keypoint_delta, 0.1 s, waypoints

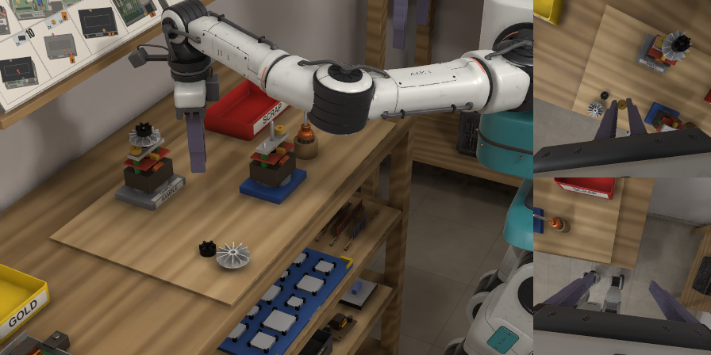R 283 750 1736, 0 100 0, 46 0 89, 128. L -139 799 1310, 1 100 1, -2 -1 100, 21. Base. Camera 955, -1 54 84, 100 3 0

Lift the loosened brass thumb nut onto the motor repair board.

R500500500 L470529470514500482482500511 B500500500
